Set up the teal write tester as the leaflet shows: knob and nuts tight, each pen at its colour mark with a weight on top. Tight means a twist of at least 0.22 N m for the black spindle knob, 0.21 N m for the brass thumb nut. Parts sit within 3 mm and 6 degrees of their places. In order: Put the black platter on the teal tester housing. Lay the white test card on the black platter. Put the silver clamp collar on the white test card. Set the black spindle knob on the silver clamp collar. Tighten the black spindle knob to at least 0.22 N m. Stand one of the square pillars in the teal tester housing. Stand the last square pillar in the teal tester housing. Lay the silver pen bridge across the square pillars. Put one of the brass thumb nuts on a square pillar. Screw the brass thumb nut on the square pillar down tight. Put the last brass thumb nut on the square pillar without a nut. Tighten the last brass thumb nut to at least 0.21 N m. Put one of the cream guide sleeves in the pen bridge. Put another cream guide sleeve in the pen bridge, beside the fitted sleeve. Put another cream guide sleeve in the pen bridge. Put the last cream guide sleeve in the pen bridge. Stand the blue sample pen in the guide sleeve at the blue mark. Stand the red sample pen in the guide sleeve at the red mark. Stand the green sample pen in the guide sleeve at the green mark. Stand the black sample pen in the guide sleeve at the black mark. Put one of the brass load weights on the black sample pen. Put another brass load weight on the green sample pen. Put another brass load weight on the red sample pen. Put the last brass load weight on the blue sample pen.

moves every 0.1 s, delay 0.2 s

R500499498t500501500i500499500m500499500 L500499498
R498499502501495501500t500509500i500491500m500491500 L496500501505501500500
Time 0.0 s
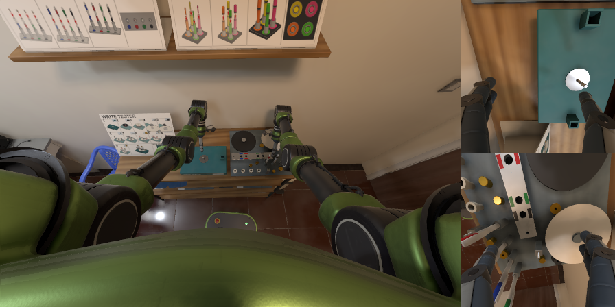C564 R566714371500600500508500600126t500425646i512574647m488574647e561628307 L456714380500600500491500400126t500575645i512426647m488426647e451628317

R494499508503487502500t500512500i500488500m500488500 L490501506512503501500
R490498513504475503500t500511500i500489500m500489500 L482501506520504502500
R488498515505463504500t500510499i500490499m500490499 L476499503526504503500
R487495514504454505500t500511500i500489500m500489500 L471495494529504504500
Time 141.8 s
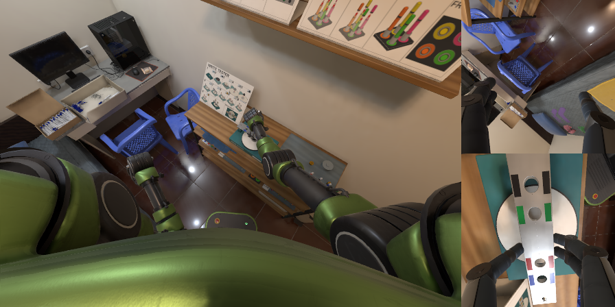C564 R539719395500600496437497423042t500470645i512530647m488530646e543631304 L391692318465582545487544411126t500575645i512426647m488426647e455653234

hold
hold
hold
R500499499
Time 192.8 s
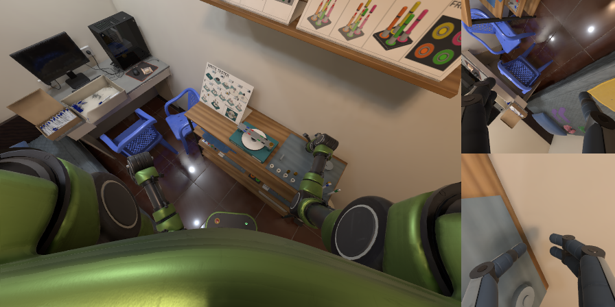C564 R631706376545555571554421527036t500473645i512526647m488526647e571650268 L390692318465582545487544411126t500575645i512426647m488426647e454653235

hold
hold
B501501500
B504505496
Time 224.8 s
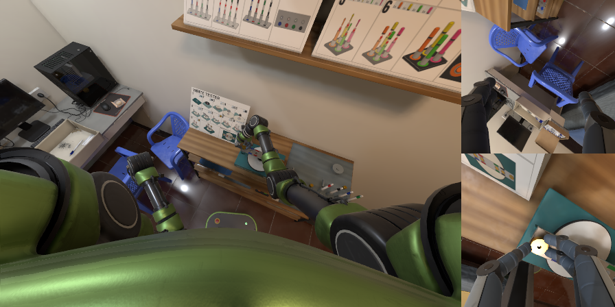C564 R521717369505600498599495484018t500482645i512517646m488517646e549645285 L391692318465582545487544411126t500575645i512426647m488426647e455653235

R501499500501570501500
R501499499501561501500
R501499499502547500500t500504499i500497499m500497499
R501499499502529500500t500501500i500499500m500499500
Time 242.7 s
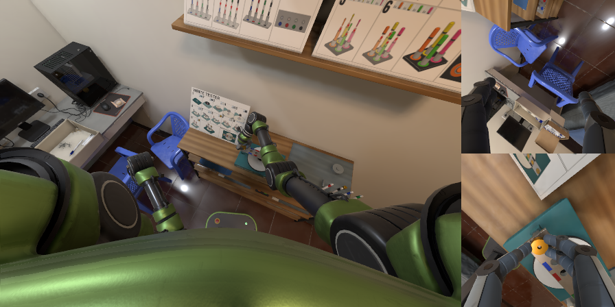C564 R521717369503600502583496556016t500483644i512517646m488517646e547638295 L391692318465582545487544411126t500575645i512426647m488426647e455653235

R500499498500506500500
R500499498500517500500
R501499498500529500500
R501499497500537500500
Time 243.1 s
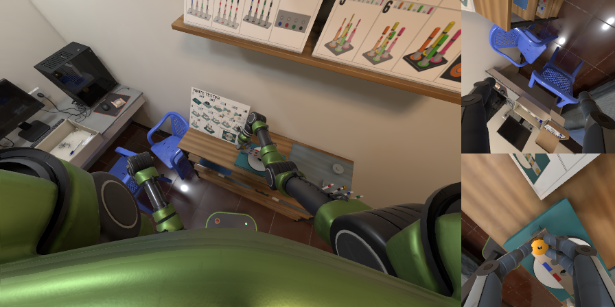C564 R521717369504600502585496553016t500483644i512516646m488517646e547639294 L391692318465582545487544411126t500575645i512426647m488426647e455653234

R501499497500540500500
R501499497500541500500
R501499498500537501500
R500499498500525501500
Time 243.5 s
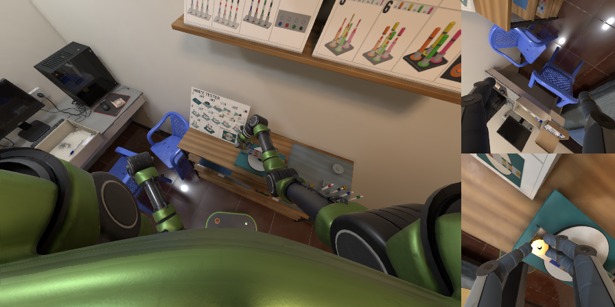C564 R521717369505600500599496517017t500483644i512517646m488517646e549644287 L391692318465582545487544411126t500575645i512426647m488426647e455653234

R500498499501513501500i500476490m500484493
Rm500488495
hold
hold
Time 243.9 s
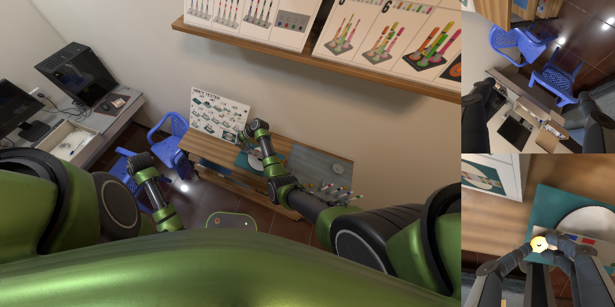C564 R521717368504600499599496490014t500483644i512519647m488511645e549646283 L391692318465582545487544411126t500575645i512426647m488426647e455653235

R500499500500510500500
R500499500500520500500
R500499500500528500500
R500499500500531500500i500475488m500488495
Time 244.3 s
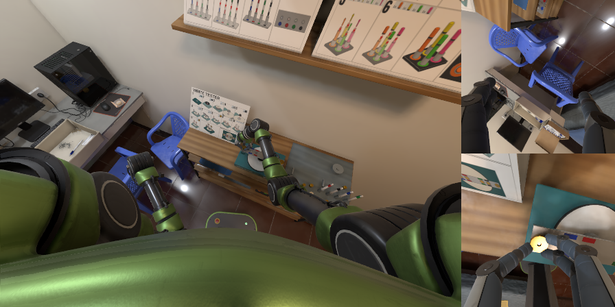C564 R521717368504600499599496485015t500483644i512519647m488511645e549646282 L391692318465582545487544411126t500575645i512426647m488426647e455653235

R500499499500531500500
R500499499501529500500t500517493i500482493m500488496
R500499499501521500500t500506498i500494498m500495498
R500499499501513500500t500499500i500502501m500498499
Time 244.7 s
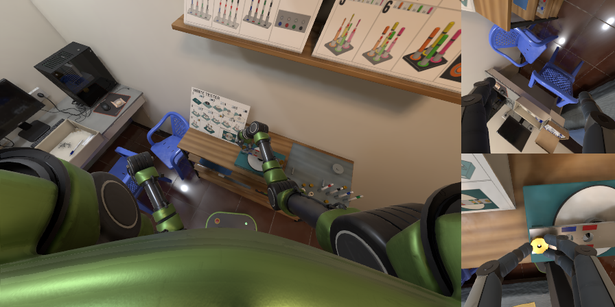C564 R521717369503600497586496449016t500483644i512517646m488516646e549648277 L391692318465582545487544411126t500575645i512426647m488426647e455653235

Rt500498500i500503500m500499499
Rt500497500i500503500m500501499
R500500499500501500500t500497500i500504500m500503500
Rt500490501i500509500m500511500
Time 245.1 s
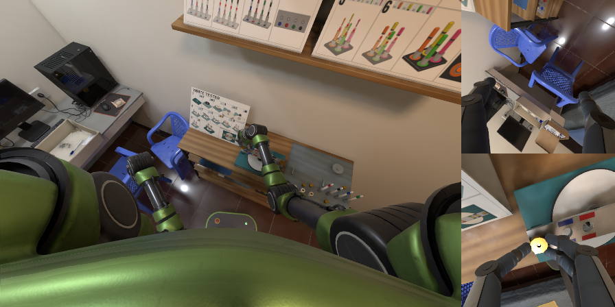C564 R520717369503600497580496440021t500481644i512520647m488516646e549649276 L391692318465582545487544411126t500575645i512426647m488426647e455653235

Rt500492501i500507500m500511501
Ri500504499m500508500
hold
Rm500501500
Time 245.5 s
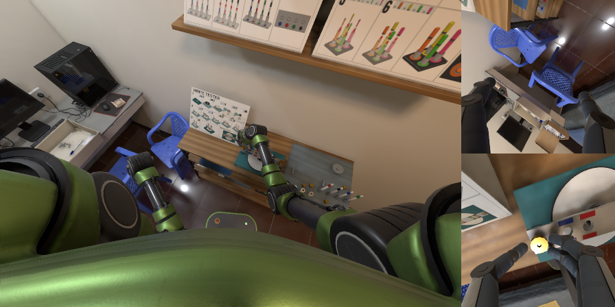C564 R520717369503600497580496440038t500472645i512528647m488527647e549649275 L391692318465582545487544411126t500575645i512426647m488426647e455653235

R501496500500496500500
R500490504500489500500
R500486507500477500500
R499486509500462500500
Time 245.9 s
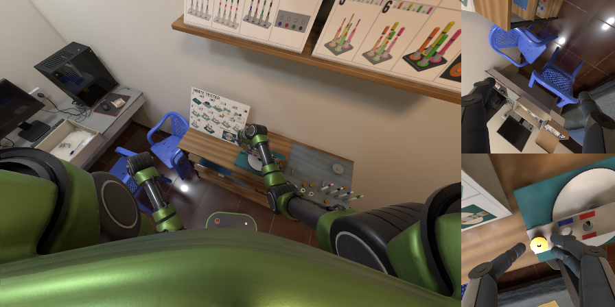C564 R521716369503600497582496443039t500472645i512527646m488528647e549648276 L391692318465582545487544411126t500575645i512426647m488426647e455653235

R499490508500447500500
R499494505500436500500
R499498499500433501500
R501503493499436501500
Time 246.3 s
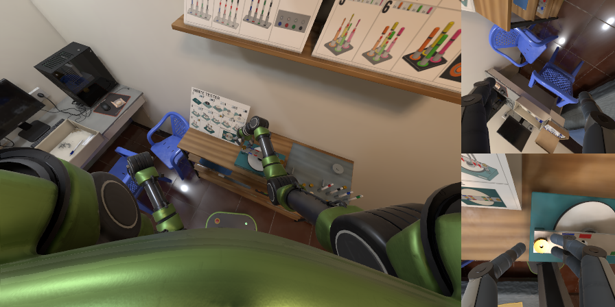C564 R520713372505600500600495503039t500472645i512527646m488528647e548644286 L391692318465582545487544411126t500575645i512426647m488426647e455653235

R502507489499448501500t500501500m500499500
R502511489499464501500t500507498i500495499m500494499
R502511491499480501500t500503500i500497500m500497500
R501508494500492500500t500510500i500490500m500489500
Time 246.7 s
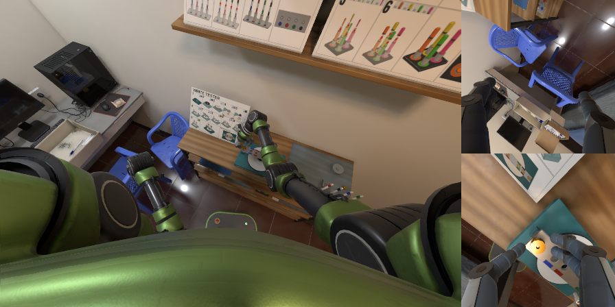C564 R521716370503600502583496556034t500475645i512526646m488525646e547638295 L391692318465582545487544411126t500575645i512426647m488426647e455653235

R501503497t500509501i500490501m500489500
Rt500511500i500489500m500488500
R501499499500501500500t500502499i500499499m500498499
Rt500511495i500494497m500491496
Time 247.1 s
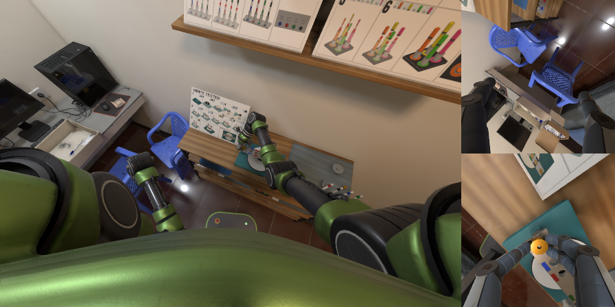C564 R521717369503600502580496559020t500481646i512518647m488519647e547638295 L391692318465582545487544411126t500575645i512426647m488426647e455653235

R500500499t500517492i500490495m500486494
hold
R500499499500502500500t500517493i500488496m500484494
R501499498500513500500
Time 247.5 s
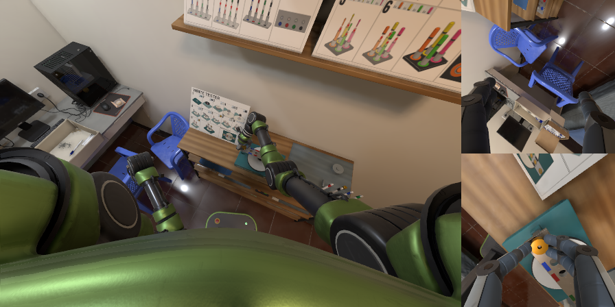C564 R521717369503600502581496559018t500483644i512517646m488518646e547638295 L391692318465582545487544411126t500575645i512426647m488426647e455653235

R501499498500525500500
R501499498500534500500
R501499497500538500500t500517492i500487495
R501499497500540500500t500520491i500487495m500482493
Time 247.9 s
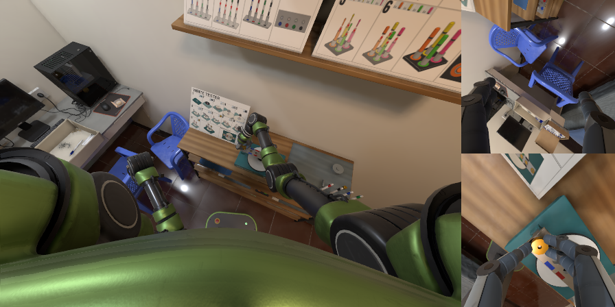C564 R521717369504600501592496540016t500483644i512516645m488517646e548641292 L391692318465582545487544411126t500575645i512426647m488426647e455653234

R501499497500539500500t500522490i500486495m500480492
R501499497500529501500t500524488i500486494m500478491
Ri500488495m500476490
hold
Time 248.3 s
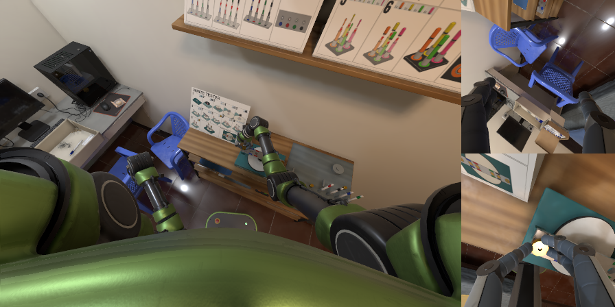C564 R521717369504600500600496497014t500484644i512511645m488519647e549644284 L391692318465582545487544411126t500575645i512426647m488426647e455653234

hold
hold
R501500494500501500500t500517492i500493497m500480492
R501500494500502500500t500506498i500498499m500493498
Rt500499500i500501500m500501500
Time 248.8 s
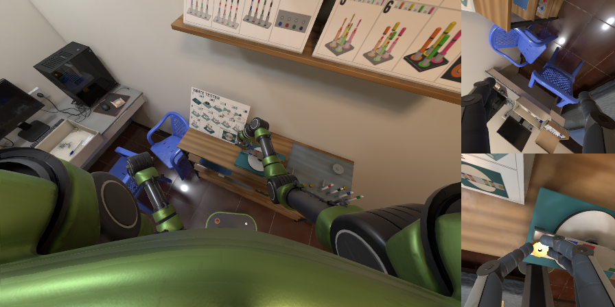C564 R521717369504600500600496494014t500484644i512511644m488519647e549645283 L391692317465582545487544411126t500575645i512426647m488426647e455653234

Rt500498500i500502500m500502500
Rt500497500i500504500m500503500
R501500494t500496500i500505500m500504500
Rt500490501i500515501m500507500
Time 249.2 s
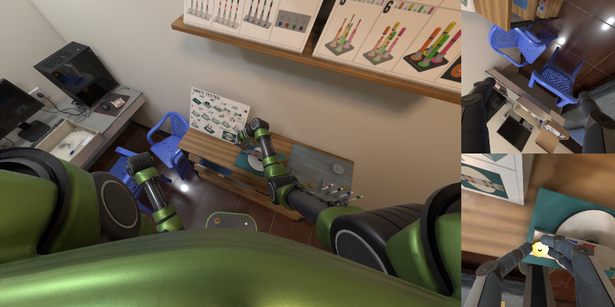C564 R521717369504600500600497492019t500482644i512512645m488522647e549645283 L391692317465582545487544411126t500575645i512426647m488426647e455653234

Ri500517502m500505500
Ri500515501
Ri500505501
Ri500499500
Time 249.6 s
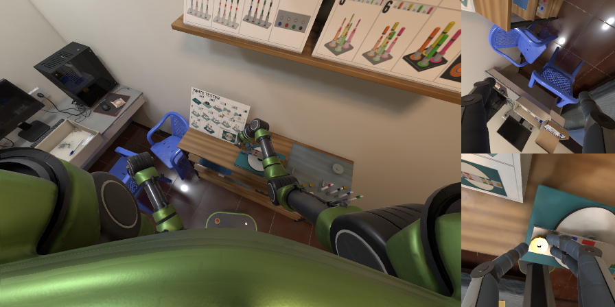C564 R521717368504600500600496492037t500473645i512526646m488527647e549646283 L391692318465582545487544411126t500575645i512426647m488426647e455653235

hold
Ri500498500
hold
hold
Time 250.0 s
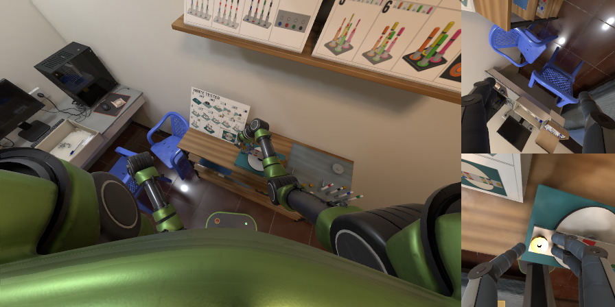C564 R521717368504600500600496492039t500472645i512528646m488528647e549646283 L391692318465582545487544411126t500575645i512426647m488426647e455653235

R501487498
R504476498500502500500t500503500i500496500m500496499
R519471498502511500500t500504499m500495498
R538474496504522500500t500502500i500497500m500497499
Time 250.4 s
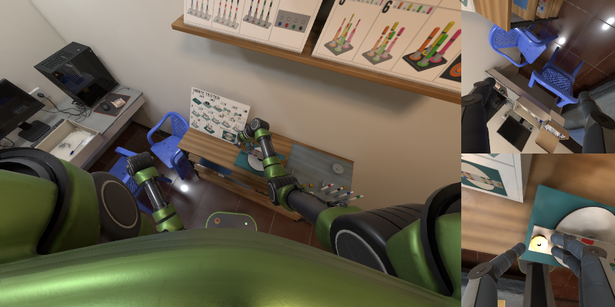C564 R521713368504600500600496491036t500473645i512526646m488526647e549646282 L391692318465582545487544411126t500575645i512426647m488426647e455653235

R558482494506533500500t500505499i500496499m500495499
R568489492508538500500t500511497i500491498m500491498
R564495492508536499500t500501500i500498500m500500501
R551498493507529499500t500496502i500502501m500503501
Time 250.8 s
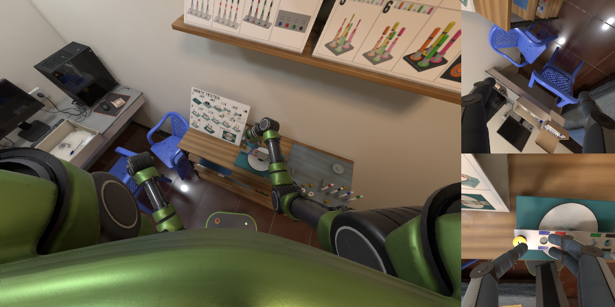C564 R540707367504600505590499456022t500481643i512520645m488519645e554650272 L391692318465582545487544411126t500575645i512426647m488426647e455653235

R531500496504518499500
R514500498
Rt500499500
Ri500501500
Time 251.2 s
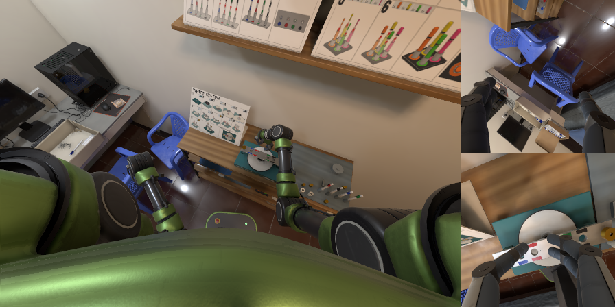C564 R550707366506599509579501439031t500475646i512523646m488523646e556653264 L390692318465582545487544411126t500575645i512426647m488426647e455653235

hold
hold
B496498500
B486491502
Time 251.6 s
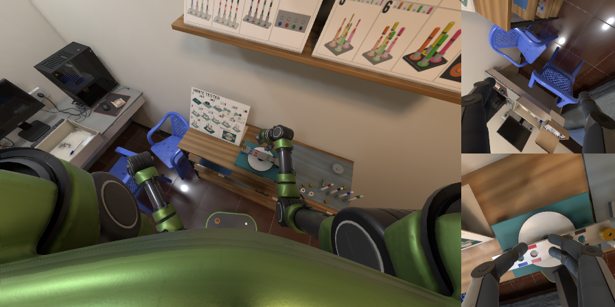C564 R550707366507599509579500438032t500475645i512524647m488524646e556653264 L391692318465582545487544411126t500575645i512426647m488426647e455653235

B473483503
B464478504
B463478504
B471483503
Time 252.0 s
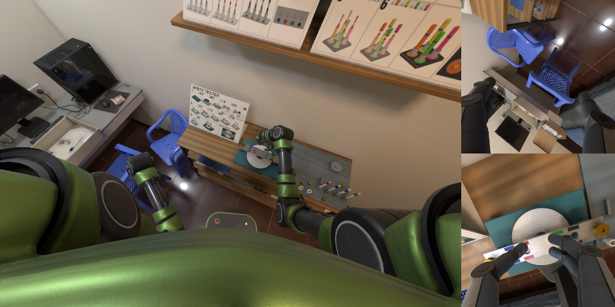C564 R551707364507599509579500438032t500475645i512524647m488524646e556653263 L391692317465582545487544411126t500575645i512426647m488426647e455653235

B485491501
hold
hold
hold
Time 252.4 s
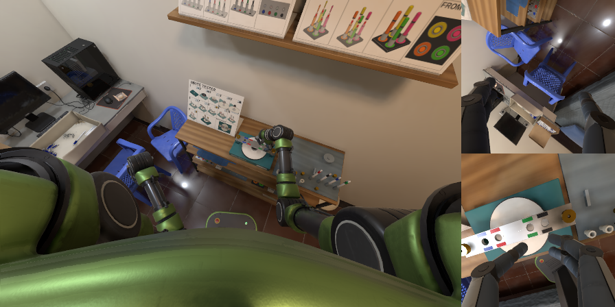C563 R549706369506599510579501438032t500475645i512524647m488524646e554653269 L389691320465581546487545411126t500575645i512426647m488426647e453653240

hold
hold
hold
hold
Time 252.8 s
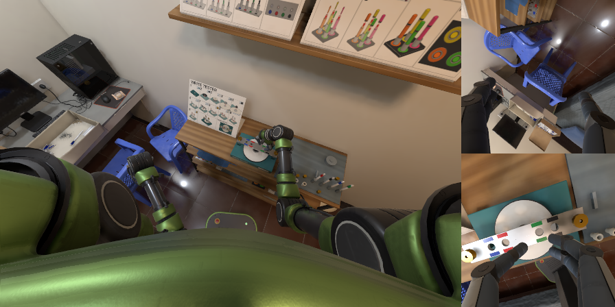C564 R550707365507599508579500438032t500475645i512524647m488524646e557653262 L391692317465582545487544411126t500575645i512426647m488426647e456653233

hold
hold
hold
hold
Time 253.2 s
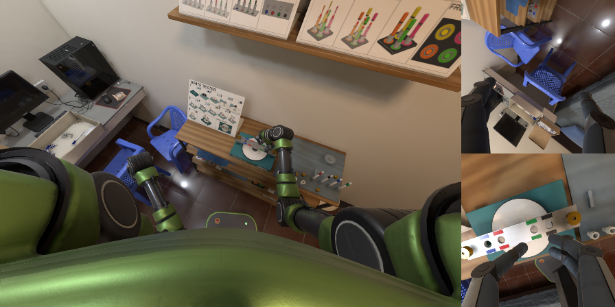C564 R550707366506599509579500438032t500475645i512524647m488524646e556653265 L390692319465582545487544411126t500575645i512426647m488426647e455653236

hold
R507502488500505501500
R514507478499511502500 L501499498
R524514463499520503500
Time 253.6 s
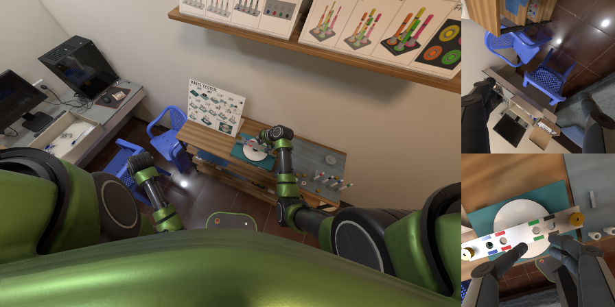C564 R550707365506599509578500437032t500475645i512524647m488524646e556653263 L391692318465582545487544411126t500575645i512426647m488426647e455653235

R532519453498527503500
R539524446498532504500
R543527445498535504500
R546531449498536504500
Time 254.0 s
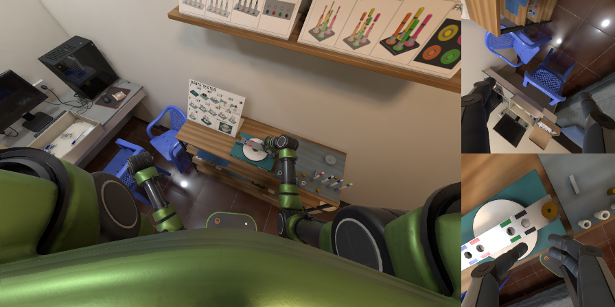C564 R560713352504600505558502419032t500475645i512524647m488524646e556655249 L391692318465582545487544411126t500575645i512426647m488426647e455653235

R546533454498536503500
R540529464498531502500
R531523474498524501500
R519514485499514501500
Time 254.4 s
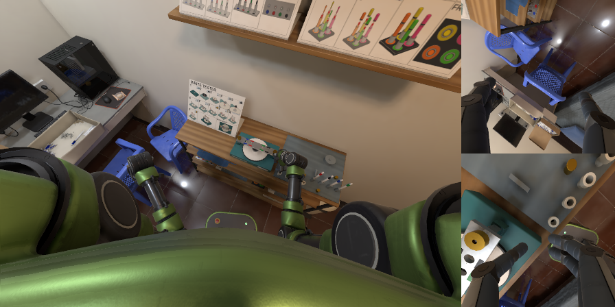C564 R576724335500600501517501402032t500475645i512524647m488524646e553655237 L391692319465582545487544411126t500575645i512426647m488426647e455653236

hold
hold
hold
hold
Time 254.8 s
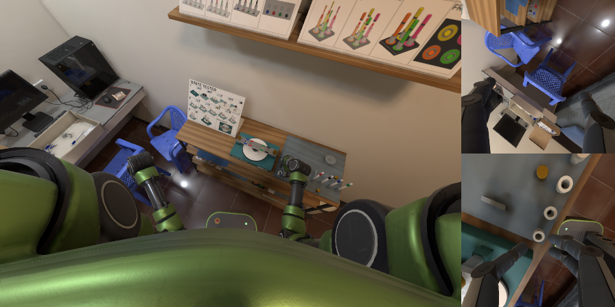C564 R579727333500600501509501400032t500475645i512524647m488524646e553655235 L391692319465582545487544411126t500575645i512426647m488426647e455653235

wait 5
R501509500499500500500
R501518501t500503500i500497500m500497500
R501525501t500505499i500496499m500497499
R500526500t500503500i500497500m500498500
